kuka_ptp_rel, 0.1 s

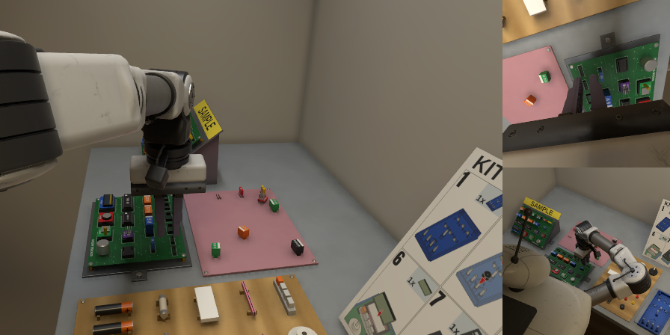R joints 58 110 -93 122 -75 77 163, 645 25 910, 0 0 -100, -98 20 0, 13. Torso joints 606. Camera 496 -552 1293, 41 81 -41, 91 -42 7

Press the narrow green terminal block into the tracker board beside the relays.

PTP_REL {A1 -0.97, A2 -0.56, A3 -0.75, A4 -3.57, A5 -0.03, A6 0.49, A7 -1.15}
GRIP(18.3)
